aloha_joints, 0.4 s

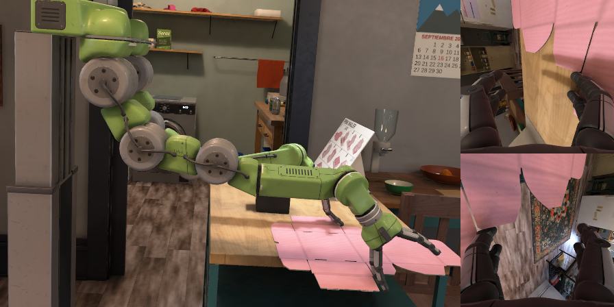R joints 5 31 39 20 19 -57 9, 808 -247 888, 66 0 -75, 75 -1 66, 126, tips 19 -74 146, 18 74 147, -18 74 147, -18 -74 147. L joints -3 17 26 60 13 -58 18, 783 170 913, 81 -1 -58, -58 1 -81, 111, tips 18 63 147, 18 -64 147, -18 -64 147, -18 64 147. Torso joints 696. Base. Camera 297 -1456 1364, 6 98 -18, 100 -5 6
[-0.051, 0.299, 0.462, 1.049, 0.222, -1.004, 0.323, 0.88, 0.018, 0.063, 0.147, 0.018, -0.064, 0.147, -0.018, -0.064, 0.147, -0.018, 0.064, 0.147, 0.086, 0.541, 0.686, 0.344, 0.334, -0.997, 0.161, 1.00, 0.019, -0.074, 0.146, 0.018, 0.074, 0.147, -0.018, 0.074, 0.147, -0.018, -0.074, 0.147, 0.696, 0.000, 0.000, 0.000]

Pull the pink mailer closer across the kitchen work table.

[-0.052, 0.299, 0.459, 1.046, 0.219, -1.002, 0.322, 0.94, 0.018, 0.070, 0.145, 0.018, -0.065, 0.147, -0.018, -0.065, 0.147, -0.018, 0.064, 0.146, 0.086, 0.546, 0.681, 0.342, 0.334, -0.995, 0.161, 1.00, 0.018, -0.074, 0.147, 0.018, 0.074, 0.147, -0.018, 0.074, 0.147, -0.018, -0.074, 0.147, 0.696, -0.017, 0.001, 0.000]
